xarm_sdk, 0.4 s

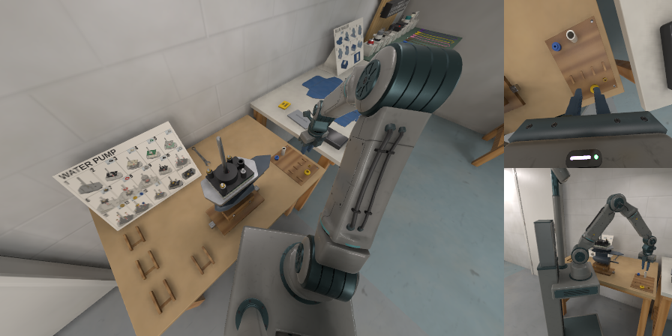R 549 -11 142, 5 4 -100, 55 -84 -1, 22. Base. Head 9 55. Camera -5 161 739, 57 9 -82, 15 -99 0
arm.set_servo_cartesian([549.2, -11.2, 142.4, -179.6, -3.8, 33.2])
arm.set_gripper_position(174)
base.move(0.0, 0.0, 0.0)
head.move(8.7, 54.9)

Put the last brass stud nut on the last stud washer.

arm.set_servo_cartesian([566.9, -64.0, 68.7, -180.0, -6.0, 30.2])
base.move(-0.1, 0.0, 0.0)
